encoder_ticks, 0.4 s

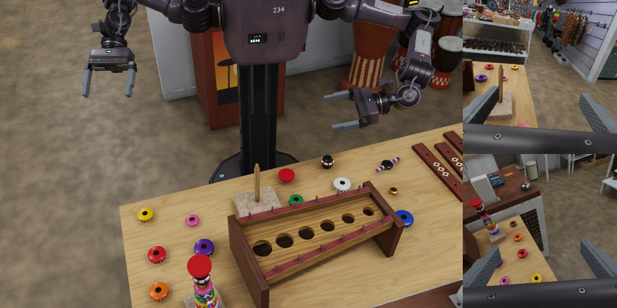R joints 73 123 -49 131 -50 -4 -56, 444 -481 402, 85 -17 -50, -23 -97 -5, 110. L joints 55 70 -59 103 -41 56 -125, 461 137 265, -7 -98 -18, -99 6 9, 110. Torso joints 714. Base. Camera 1420 -218 1085, -71 4 -70, 10 99 -5
2878,3446,1490,3534,1483,2008,1409,110,2669,2847,1380,3221,1586,2690,623,110,714,0,0,2048

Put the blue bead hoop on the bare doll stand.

2878,3446,1491,3534,1483,2008,1409,110,2649,2889,1404,3211,1601,2565,729,75,714,0,0,2048
